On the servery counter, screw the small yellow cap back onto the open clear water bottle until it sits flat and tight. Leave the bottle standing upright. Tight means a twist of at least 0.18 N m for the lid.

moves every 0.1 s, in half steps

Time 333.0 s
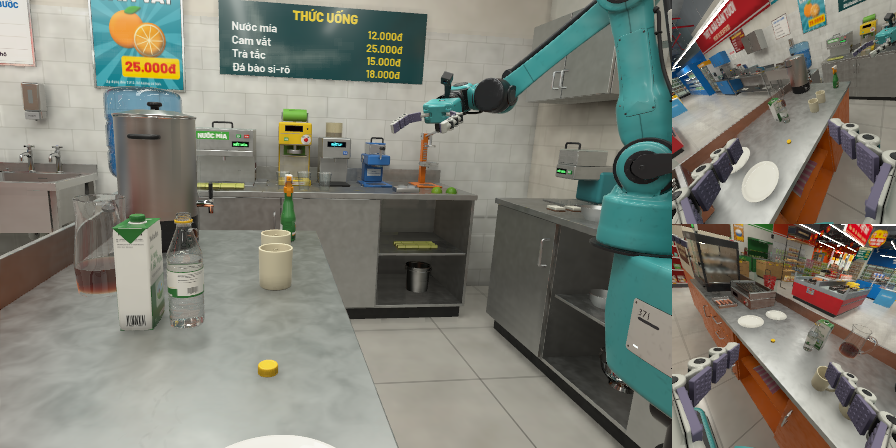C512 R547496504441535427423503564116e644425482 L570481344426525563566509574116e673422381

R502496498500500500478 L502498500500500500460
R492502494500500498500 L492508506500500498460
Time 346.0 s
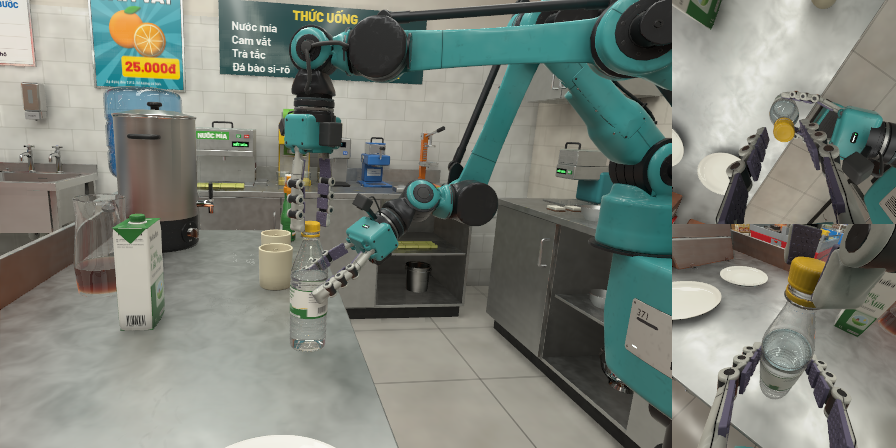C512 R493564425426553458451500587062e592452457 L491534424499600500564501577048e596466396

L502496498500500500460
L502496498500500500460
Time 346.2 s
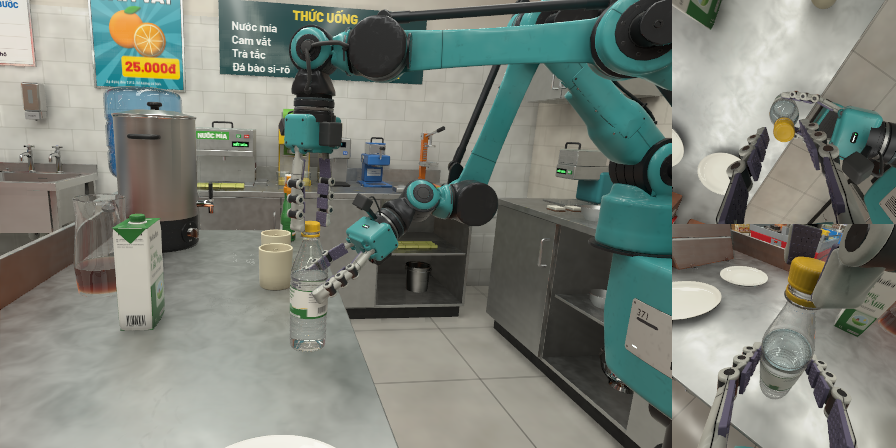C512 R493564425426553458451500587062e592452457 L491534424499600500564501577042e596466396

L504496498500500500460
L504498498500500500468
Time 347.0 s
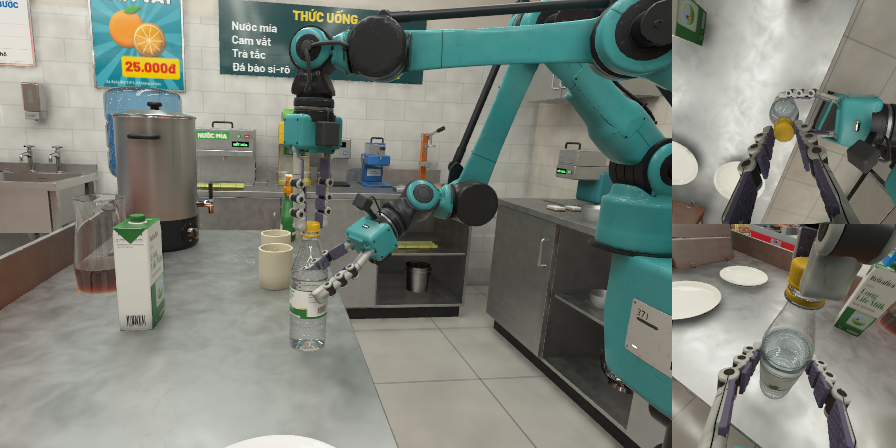C512 R493564425426553459451500587062e592452457 L491534424499600500582501558030e596466396

L504498498500620500500
L504498498500630500500
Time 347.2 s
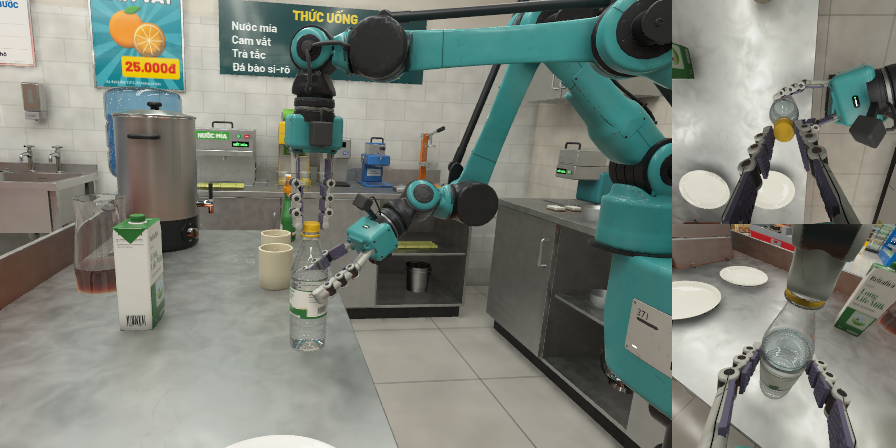C512 R493564425426553459451500587062e592452457 L491534424499600500597501525030e596466396

R504496498500500500500 L504498500498632500500
L504498500498634498500
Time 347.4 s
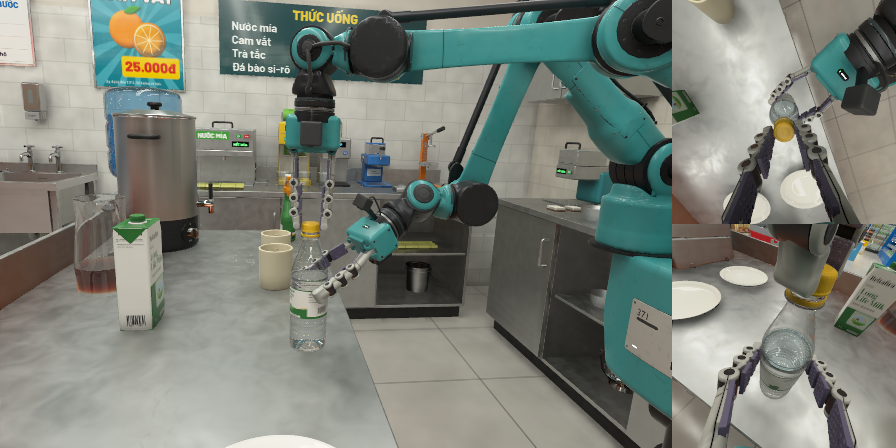C512 R493564425426553459451500587062e592452457 L491534424499600500599501485030e596465396

L504500498498634498500
R502496498 L502500498500634498500
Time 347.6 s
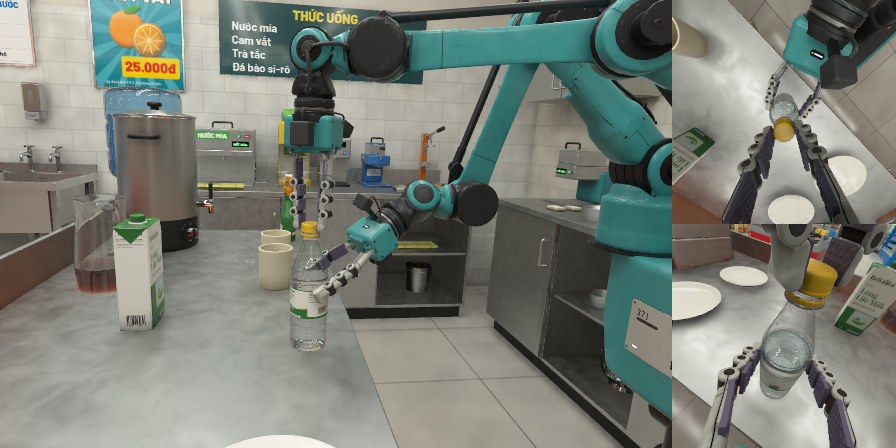C512 R493564425426553458451500587062e592452457 L491534424499600500585500448030e596466396

L504500498500634500500
L504500498500634500500
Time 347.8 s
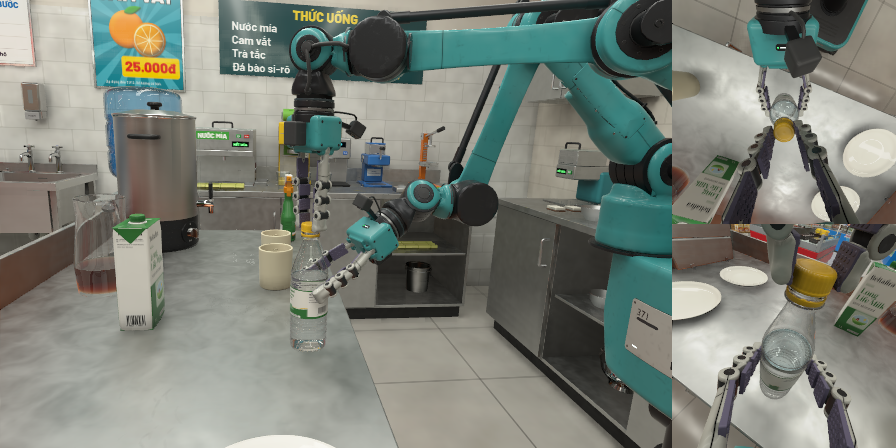C512 R493564425426553459451500587062e592452457 L491534424499600500558501419030e596466396

L504500498498634500500
L502500498498634500500
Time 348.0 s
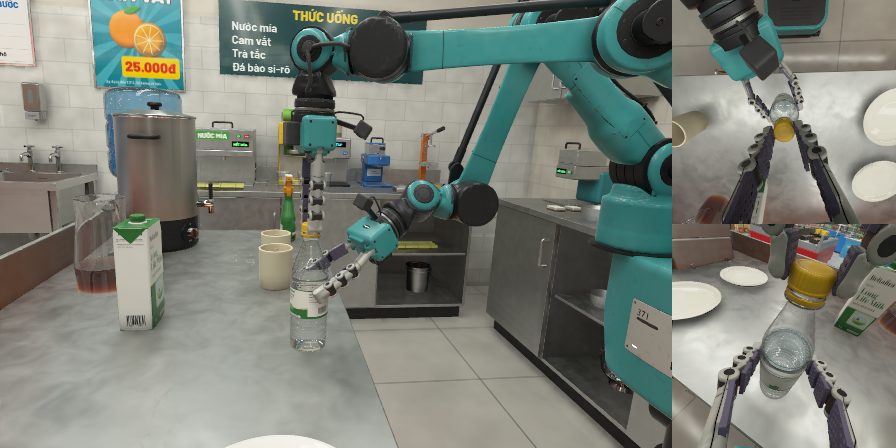C512 R493564425426553459451500587062e592452457 L491534424499600500522500402030e596466396

L502500498498634500500
L502500498498634500500
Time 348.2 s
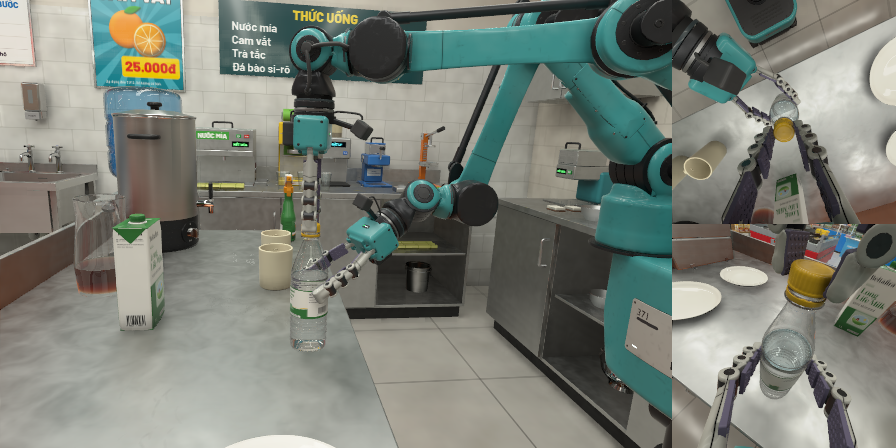C512 R493564425426553458451500587062e592452457 L491534424500600500482500402030e596466396

L504500498498634500500
L504500498498634500500
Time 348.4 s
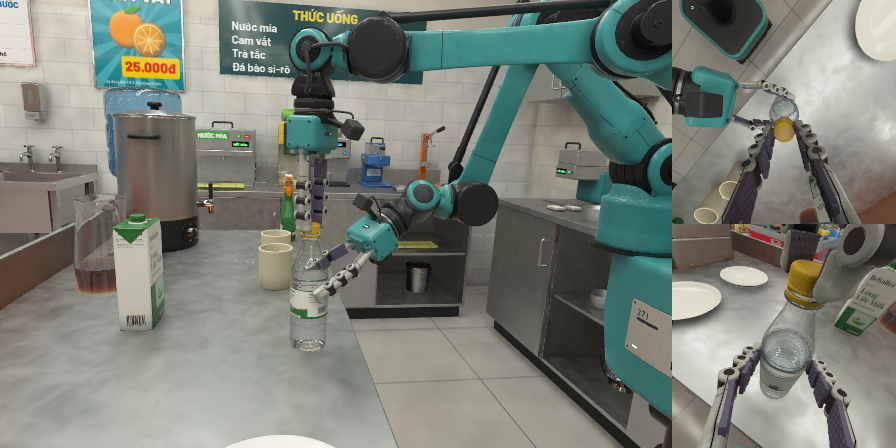C512 R493564425426553458451500587062e592452457 L491534424500600500445500416030e596466396

L502500498498634500500
L502500498498634500500
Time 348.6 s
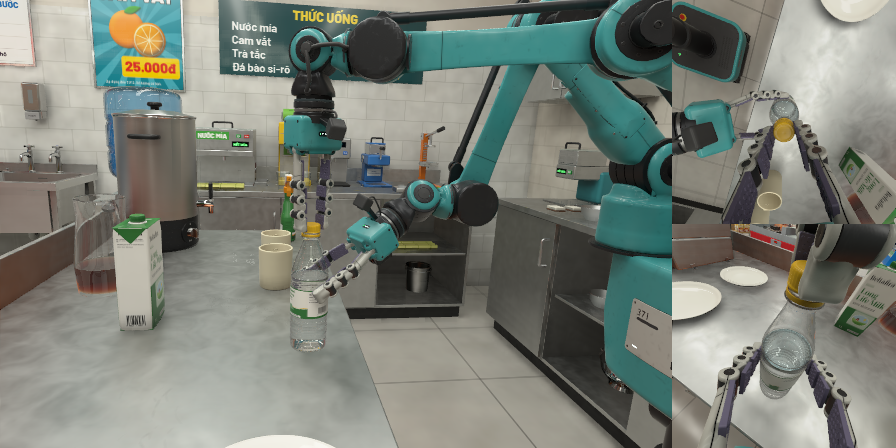C512 R493564425426553458451500587062e592452457 L491534424500600500417500444030e596466396

L502498498498634500500
L502498498500634502500
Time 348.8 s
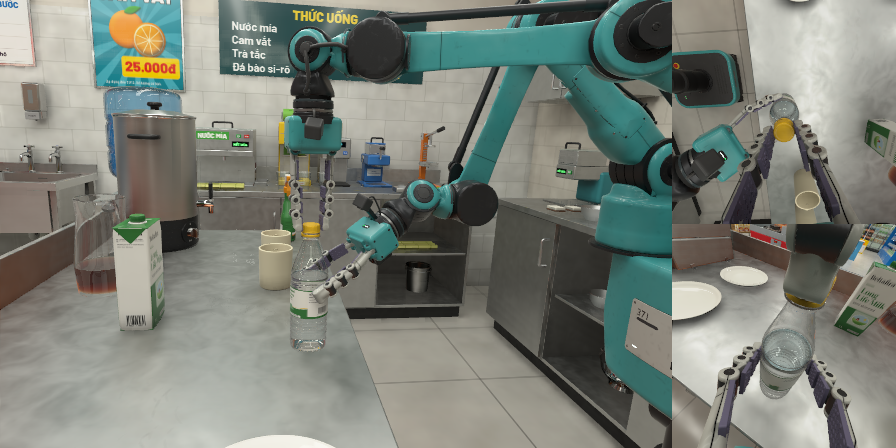C512 R493564425426553458451500587062e592452457 L491535424500600500402500481030e595467396

L502498498500634502500
L502498498500634502500
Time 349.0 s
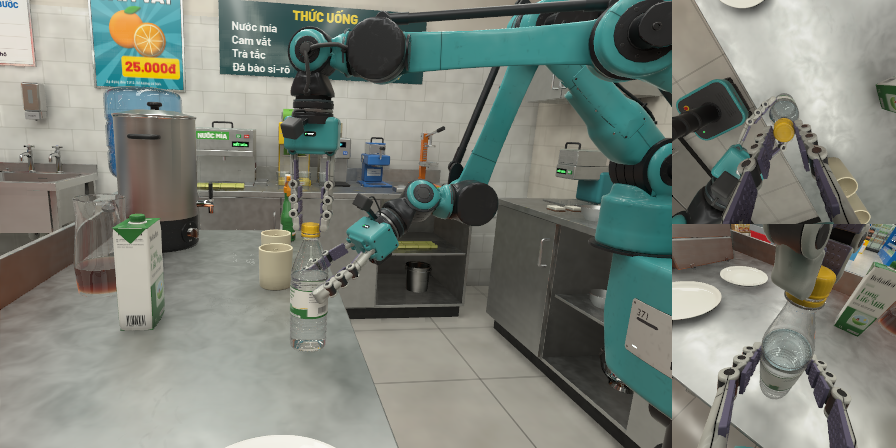C512 R493564425426553459451500587062e592452457 L491535424500600500402500521030e595467396

L502498498500618502500
L502498498500594502500
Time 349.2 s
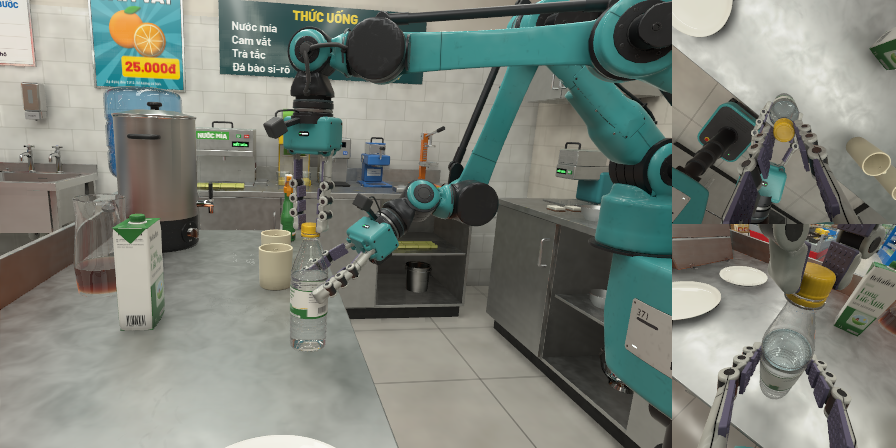C512 R493564425426553459452500588062e592452457 L491535424500600500415500553030e595467396

L502498498500562502500
L502498498500534502500
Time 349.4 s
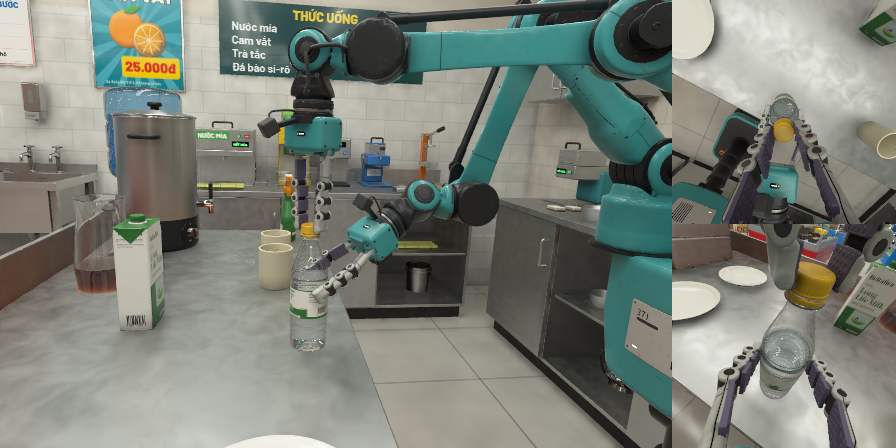C512 R493564425426553459452500588062e592452457 L491535424500600500425500567030e595467396

hold
R502496498500498500490
